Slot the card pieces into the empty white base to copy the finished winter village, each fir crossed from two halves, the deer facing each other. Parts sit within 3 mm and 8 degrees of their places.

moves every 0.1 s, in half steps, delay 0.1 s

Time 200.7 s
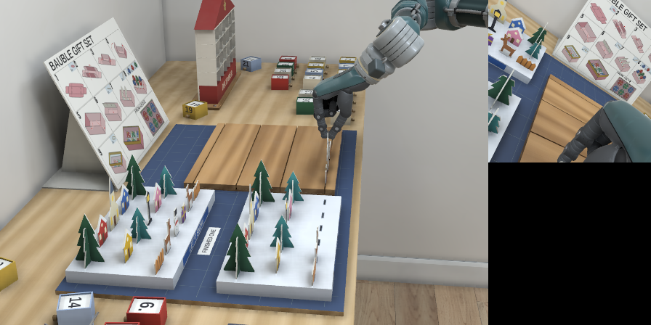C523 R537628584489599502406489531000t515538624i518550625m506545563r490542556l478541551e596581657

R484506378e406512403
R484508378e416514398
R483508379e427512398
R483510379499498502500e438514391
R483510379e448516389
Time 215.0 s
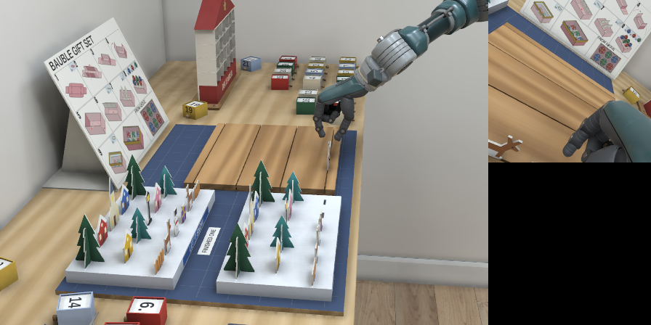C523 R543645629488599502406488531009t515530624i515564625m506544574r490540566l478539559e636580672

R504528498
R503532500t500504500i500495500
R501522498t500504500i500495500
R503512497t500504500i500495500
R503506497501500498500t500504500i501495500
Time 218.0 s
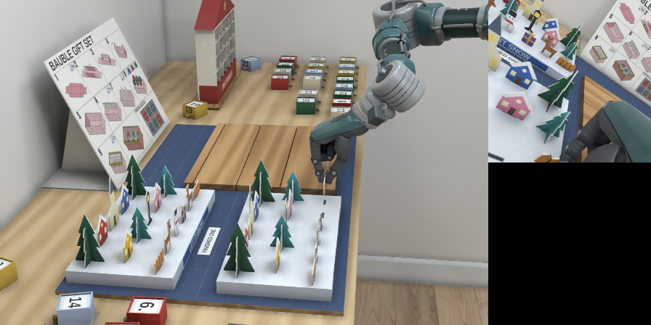C523 R535644566489599501406489531000t515540624i517552625m506545563r489542556l478542551e580588641

hold
hold
R501502498
R503506497503500500500
R504508498
R503508497
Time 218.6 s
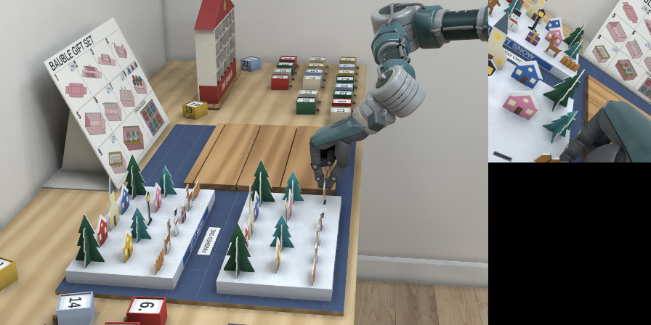C523 R535645566489599502406489531000t515540624i517552625m506545563r489542556l478542551e579590639

R501510498
R501514498
R501516498
R503512497
R503506497
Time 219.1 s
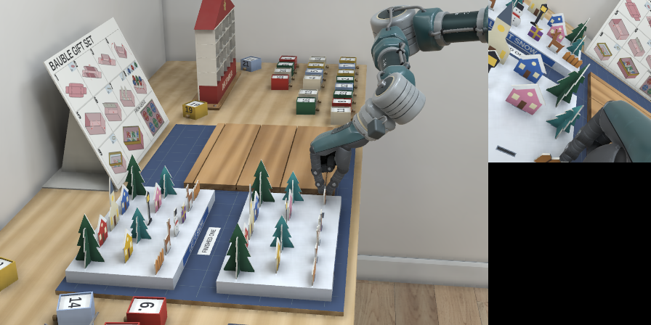C523 R535649566489599502406489531000t515540624i517552625m506545563r489542556l478542551e579592639

hold
R501500498
hold
hold
hold
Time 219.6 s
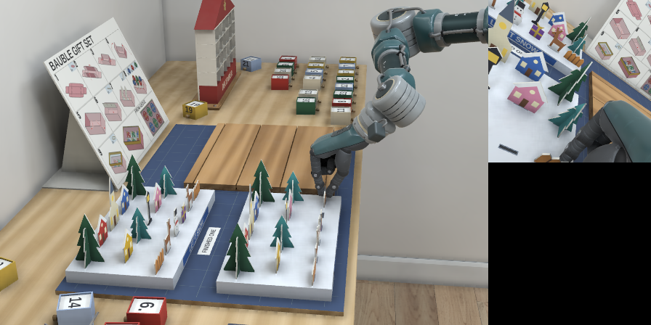C523 R535650566489599502406489531000t515540624i517552625m506545563r489542556l478542551e579592639

Rt502508498i501493498r500501500
R501498498t500503499i500498499
Rt500499500i500500499r500499500
Rt500498500i500501500r500499500
Rt500498500i500501500
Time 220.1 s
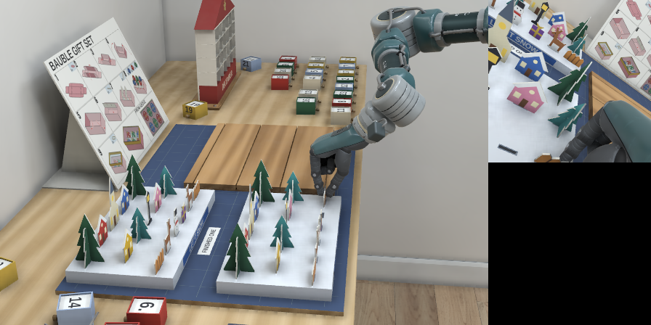C523 R535649566489599502406489531000t515539624i516553625m506545563r490542556l478542551e580592639

Rt500498500i500502500
Rt500495500i499506500m500500502r500500501l500499501
Rt501491500i499510500r500499504l501497503
R503490497t501493500m500499507l500499503
R503472497t500496500m500497506r500499507l501499505
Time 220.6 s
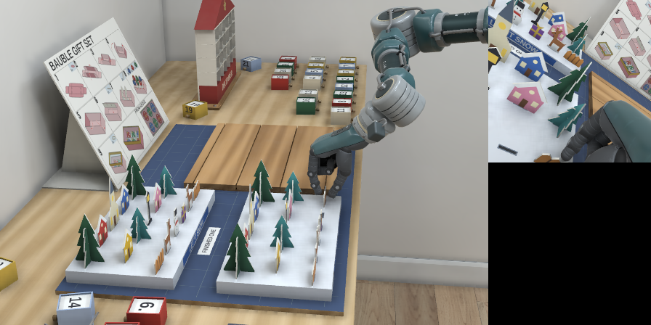C523 R535649566489599502406489531006t515532624i516561626m506545565r490541558l478540553e580592639

R503460515t500499500m500499506l501499504
R509458548m500500505r500500504l500500503e533466547
R513464583r500500502l500500502e562466575
R519470604r500500502l500500502e584466586
R518480614e601474588
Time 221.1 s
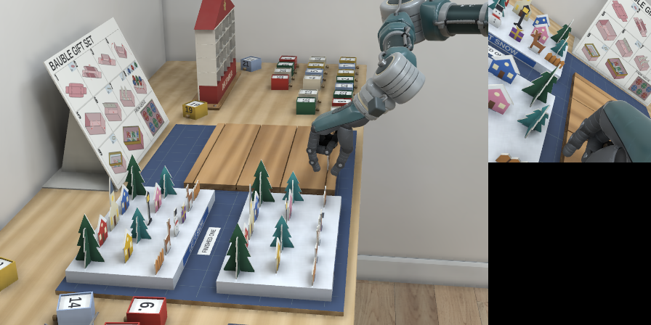C523 R536641577489599502406489531010t515529624i516564626m506543573r490540565l478540558e585586647

R520482615e611474580
R520486612l501500501
R518488608
R514496591
R511504567
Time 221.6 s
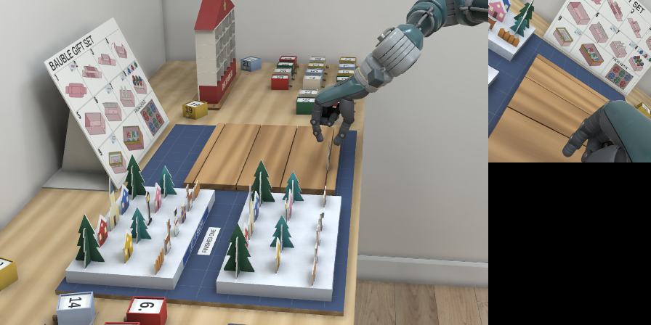C523 R540637606489599502406489531010t515529624i516564626m506543574r490540566l479539560e612581666

R509506539
R504504517
hold
hold
hold
R503518497t500503500i500497500
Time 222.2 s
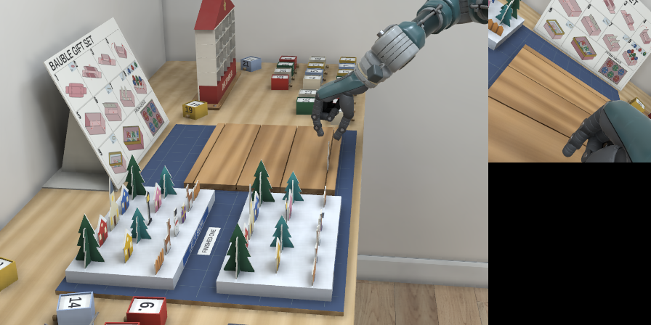C523 R541638613489599503406489531010t515529624i516564626m506543574r490540566l479539560e622580669

R503534497t500505500i500494500
R501538498t500505500
R500526497t500505500i501494500
R501514498t500505500i501494500
R503506497t500505500i501494500
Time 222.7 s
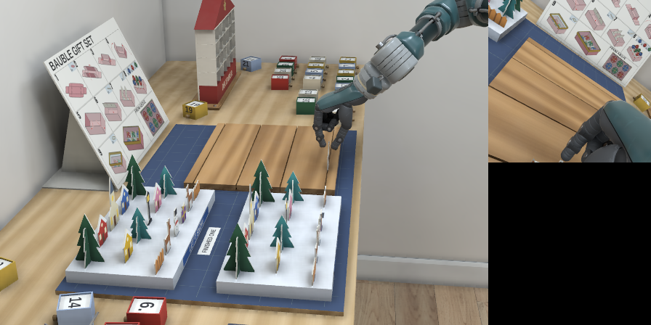C523 R541645613489599502406489531001t515535624i516558626m506543574r490540566l479539560e621582669

Rt500505500i501494500
Rt499505500i500496499
Rt500502499i500496499
Rt501507497i501493498m500500499r500500499l500500499
Rt502512495i502490496m500500497r500500497l500500497
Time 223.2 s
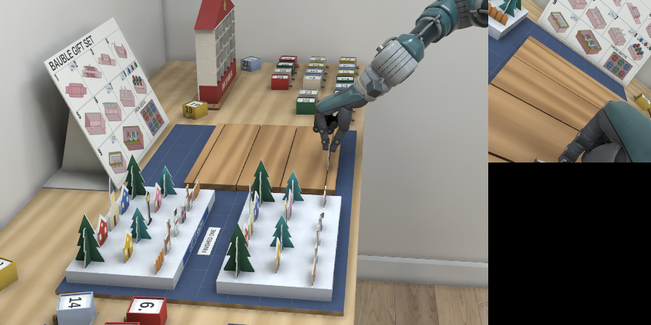C523 R541645613489599502406489531000t515538625i517552626m506543574r490540566l479539560e621583669

R500490497500498500500
R501474496500496500500m500500497r500500497l501500497
R500464484499482502500i501489496m500500497r500500497l501501498
R497468466500458500500m500500497l501501498e518478507
R494476455500440500500m500500497r500500497l500500498
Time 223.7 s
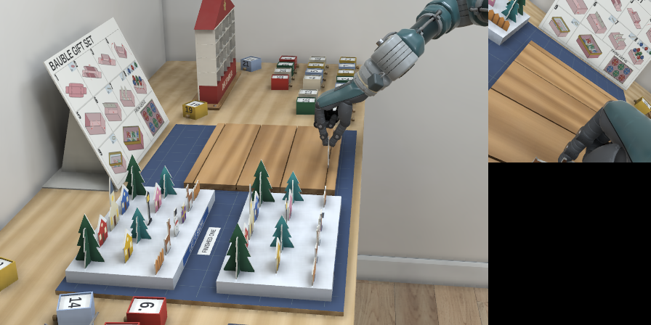C523 R541642612489599502404489526000t515540624i517552626m506544570r490540562l479540556e622582669

R492484451500434500500
R495488451499432502500t502510497i502489496m500500497r500501497l500500498
R495486451499432502500
R495486451499432502500m500500497r500501498l500501498
R493488449500432500500
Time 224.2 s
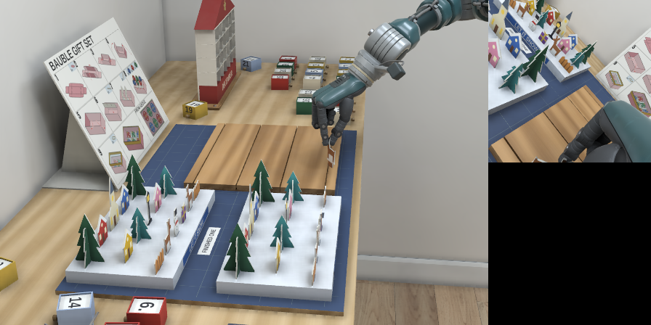C523 R539637601489599496405488472000t515540624i517552626m506544565r490541558l479540553e624578670

R493490449500432500500m500501498r500501498
R493490449500432500500
R493490449499432502500e454492486
R493488449499432502500r499502499l500501499
R496488449499432502500
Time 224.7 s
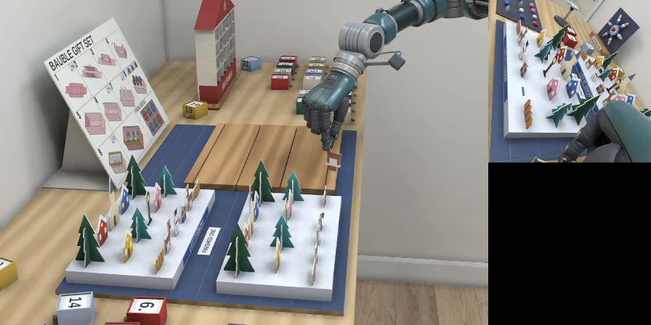C523 R538635589493599491436488424000t515540624i517552626m506545563r490542556l478541552e615576667

R496490449500432500500
R496492449500432500500
R495490448500432500500
R495490448499432502500e425514449
R493492449499432502500e422510441
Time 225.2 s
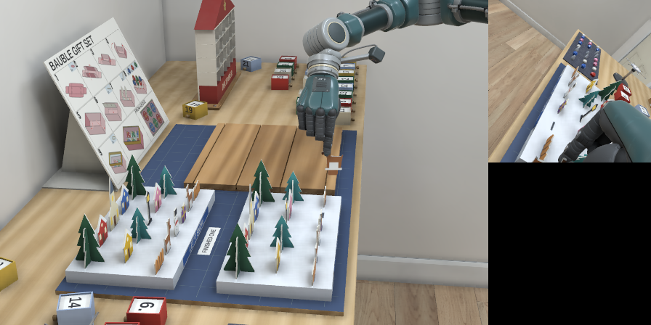C523 R536633576499599488488488402000t515540624i517552626m506545563r489543556l478542551e599580659

R493494449500432500500e424510435
R493496449502432501500e425510428
R492492448502434501500e427506419
R493496449500434500500e431500414
R495498448500434500500
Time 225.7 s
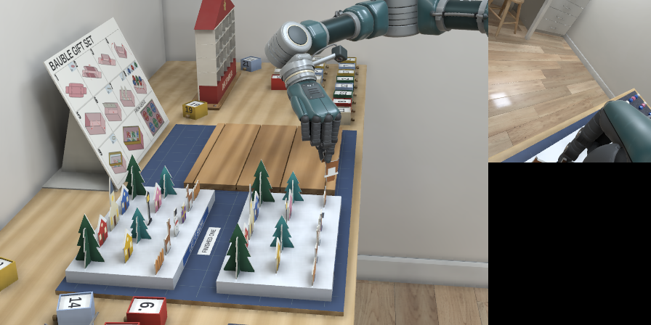C523 R534631564505599489544488411000t515540624i517552626m506545563r489543556l478542551e580582642

R493502449500432500500
R492502448500432500500
R495510448500434500500e450502386
R497520455502442501500e464502398
R499530467502458501500e476510421
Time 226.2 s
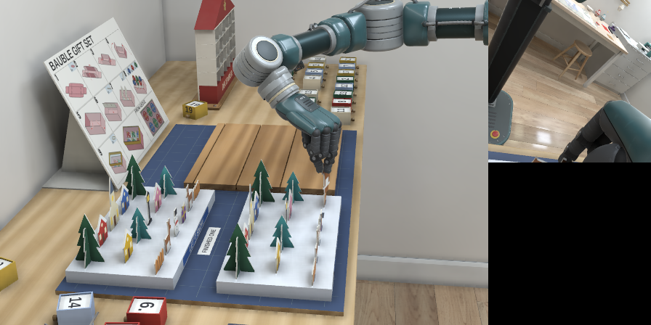C523 R533632552511599493586487450000t515540624i517552626m506545563r489543556l478542551e566582616

R500530482502476501500e490512454
R501518493500490500500
hold
hold
hold
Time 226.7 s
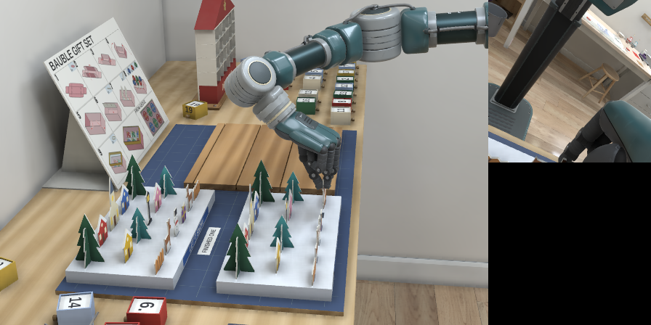C523 R532637547512599495594487470000t515540624i517552626m506545563r489543556l478542551e563584606

R501514498502500501500
R500526500
R502526501
R501514498
R503510497
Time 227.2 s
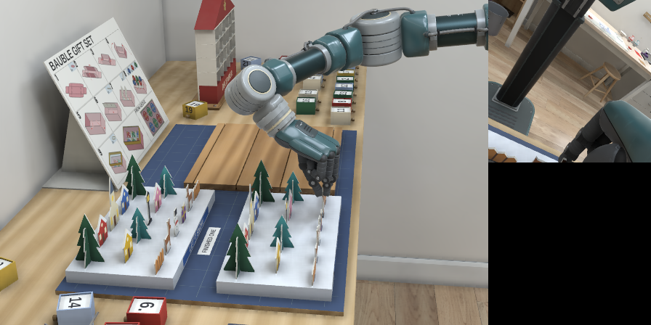C523 R532641548512599496594487470000t515540624i517552626m506545563r489543556l478542551e563586605

R503514497
R501516498
R501514498
hold
hold
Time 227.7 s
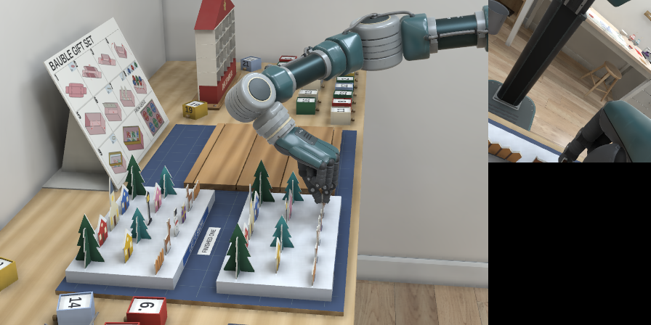C523 R532644547512599496594487469000t515540624i517552626m506545563r489543556l478542551e563588605

hold
Rt501505498i501495498
Rt501500500i500499500
Rt500499500i500501500
R504498498t500498500i500501500
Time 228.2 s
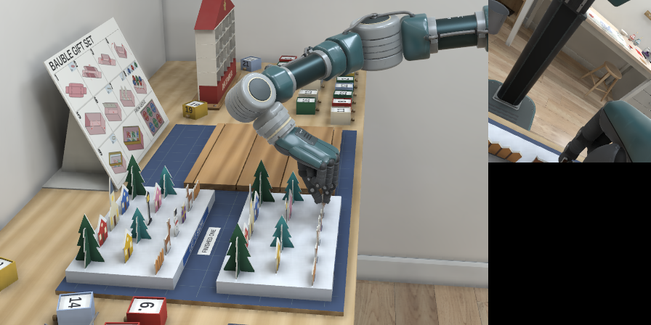C523 R532644547512599496594488469000t515539624i517553626m506545563r489543556l478542551e563588605

Rt500498500i500502500
Rt500497500i500503500
Rt500492500i499510500m500499504r500498504l500499503
Ri498510500r500499503
Rm500498505r500498507l501498506
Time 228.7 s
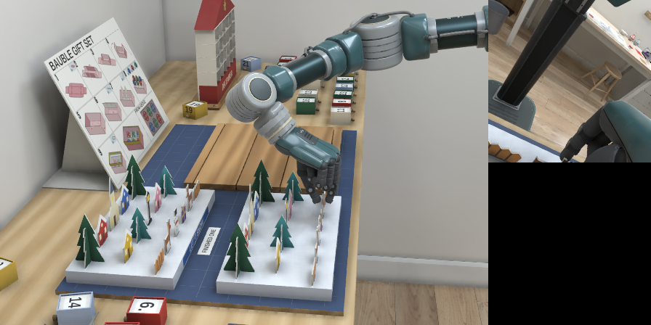C523 R532644548512599496594487469004t515533624i516559626m506544565r490542558l478541552e563588605

R501498498t500499500i499501500m500500506r500500504l501499503
R501490498t500496500i500504500r500500504l500500503
R503482497t500491500i500509499m500501504r500500502l500500502
R503470497r500500502
R503464497m500500502r500500502
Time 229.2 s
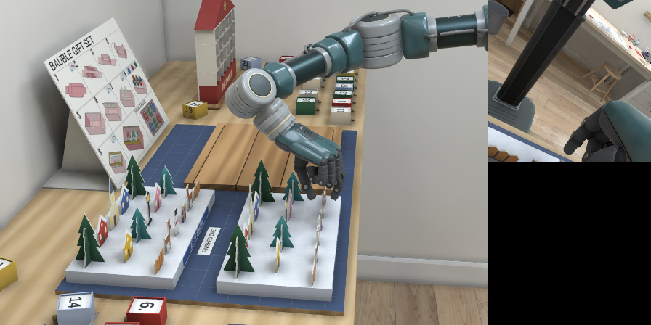C523 R532642547512599496594488470017t515524624i515569625m507544572r490541564l478540558e563587605

R505454497i500502500l501500501e499474504
R510450498r500499501e498470506
R518446497m500500501
R525448495r500499501l500499501
R536450492
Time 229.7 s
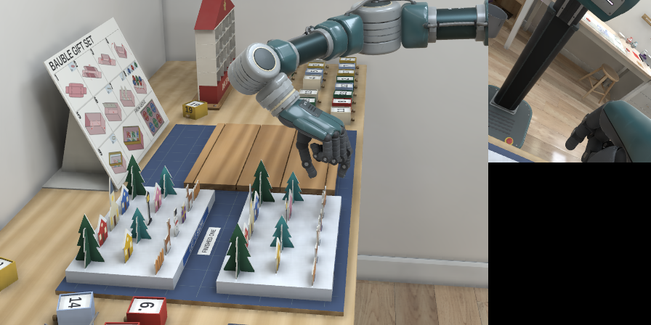C523 R534630547512599496594488469022t515521624i515573625m507543574r490541565l479540559e563581608

R543452490
R553454490e506480526
R560454488l501500500e508478531
R570456486e511480530
R573462486e509486526
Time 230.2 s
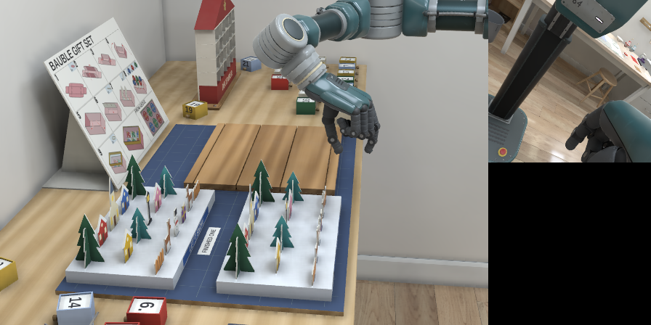C523 R546618546511599496594488470022t515521624i515573625m507543574r490540566l479539560e565575615

R552476489e505492515
R521488494
hold
hold
hold
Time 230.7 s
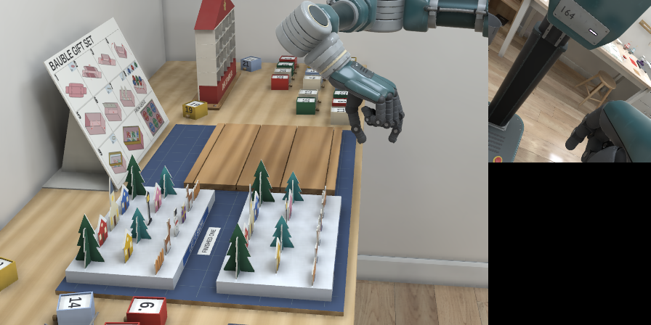C523 R554614544512599496594488469022t515521624i515573625m507543574r490540566l479539560e567573619

hold
hold
hold
R503500497
hold
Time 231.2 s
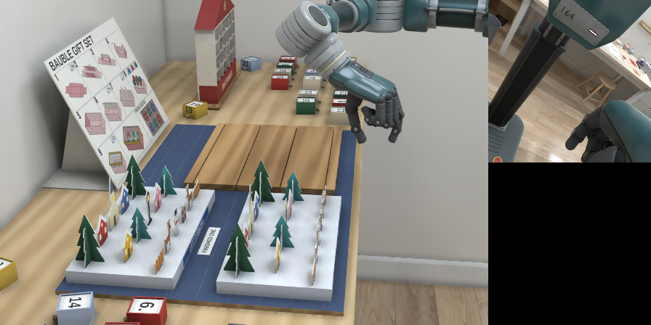C523 R554614544512599496594488469022t515521624i515573625m507543574r490540566l479539560e567573619

hold
hold
hold
hold
hold
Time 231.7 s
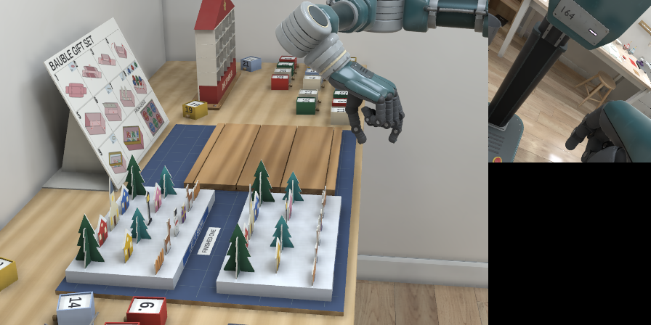C523 R555614544512599496594488469022t515521624i515573625m507543574r490540566l479539560e567573619

done
